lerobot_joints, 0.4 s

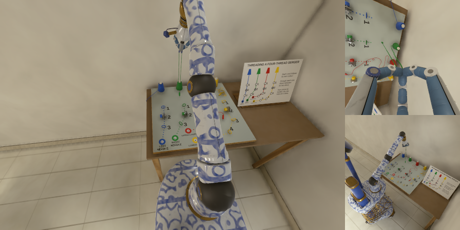R joints 1 51 14 10 -11 95 18, 710 17 1149, 42 4 -91, 88 -28 39, 0, tips 0 -6 135, 5 4 135, -6 4 135. Torso joints 438. Base. Head -6 51. Camera 15 142 1456, 62 -7 -78, -11 -99 0
{"j1.pos": 0.6, "j2.pos": 50.6, "j3.pos": 14.1, "j4.pos": 9.5, "j5.pos": -11.4, "j6.pos": 95.2, "j7.pos": 18.1, "grip.pos": 0, "thumb_x.pos": 0.0, "thumb_y.pos": -5.9, "thumb_z.pos": 134.6, "index_x.pos": 5.3, "index_y.pos": 3.7, "index_z.pos": 135.3, "middle_x.pos": -6.0, "middle_y.pos": 3.9, "middle_z.pos": 134.9, "t1.pos": 438.1, "forward.pos": 0.0, "left.pos": 0.0, "turn_left.pos": 0.0, "pan.pos": -6.5, "tilt.pos": 51.4}

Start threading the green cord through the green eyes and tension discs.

{"j1.pos": 0.6, "j2.pos": 50.6, "j3.pos": 14.1, "j4.pos": 9.5, "j5.pos": -11.4, "j6.pos": 95.2, "j7.pos": 18.1, "grip.pos": 0, "thumb_x.pos": 0.0, "thumb_y.pos": 0.9, "thumb_z.pos": 130.4, "index_x.pos": -3.3, "index_y.pos": -2.5, "index_z.pos": 128.7, "middle_x.pos": 2.3, "middle_y.pos": -0.6, "middle_z.pos": 128.6, "t1.pos": 438.1, "forward.pos": -0.1, "left.pos": 0.0, "turn_left.pos": 0.0, "pan.pos": -6.4, "tilt.pos": 51.4}
